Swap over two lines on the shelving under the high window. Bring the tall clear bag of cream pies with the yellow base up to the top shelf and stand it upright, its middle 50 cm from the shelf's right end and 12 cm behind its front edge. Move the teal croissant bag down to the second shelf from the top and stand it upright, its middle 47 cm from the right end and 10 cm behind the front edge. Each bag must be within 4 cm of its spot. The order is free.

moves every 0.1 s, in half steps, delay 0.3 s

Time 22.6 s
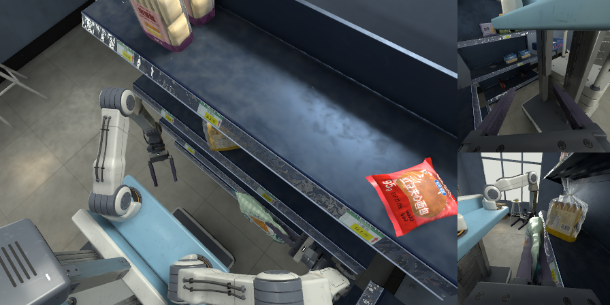C569 R519699262427522565567501574005e516630220 L412751306522533408403500476080e397657355

L550432547491470491500
L563416557489464488500
L568408564487460488500
L572402566487460488500
L571400568488458486500
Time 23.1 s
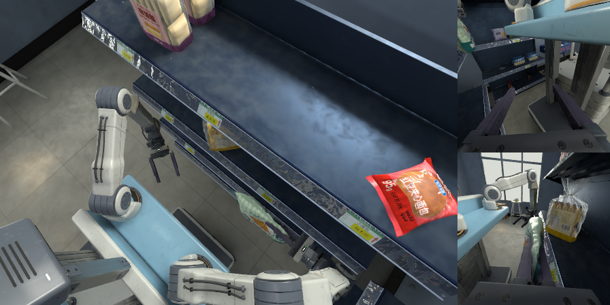C569 R519699262427522565567501574005e516630220 L418744311533530410406502466080e395653353

L571400570488458486500
L569402570488458486500
L569402570488458486500
L569402570488458486500
L569402570488458486500
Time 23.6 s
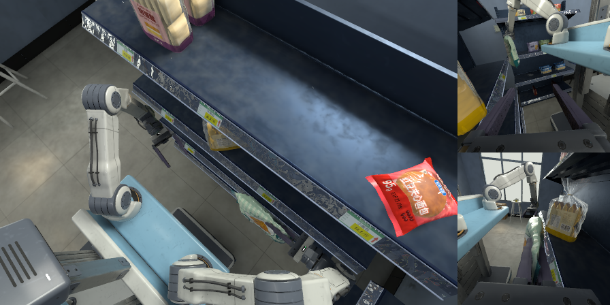C569 R519699262427522565567501574005e516630220 L434722326561518423421506439080e392642348

L567402572486458488500
L567402572486458488500
L565402574488458486500
L563406569490460486500
L556414564489464488500
